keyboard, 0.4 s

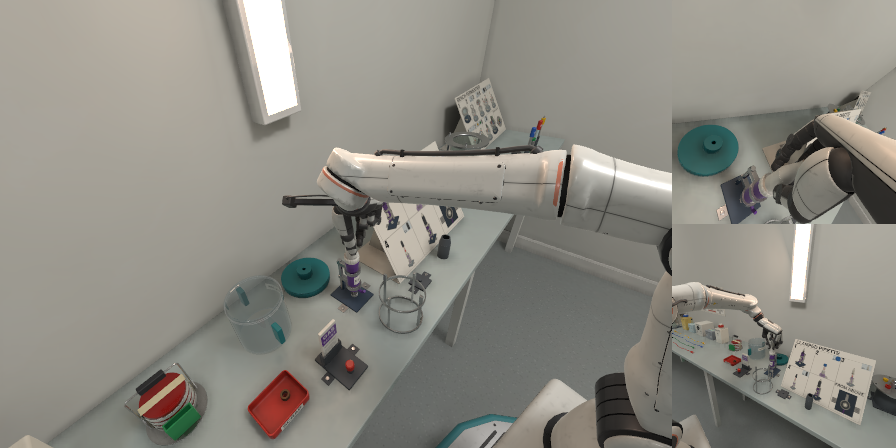R -6 494 566, 0 100 0, 11 0 99, 10, tips 16 49 175, 36 84 178, 2 76 174, -14 61 80, -31 60 72. Base. Camera 702, -5 60 79, 100 9 0

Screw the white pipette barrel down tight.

> r1 e10 x10 thumb -7 -1 1 index 1 2 1
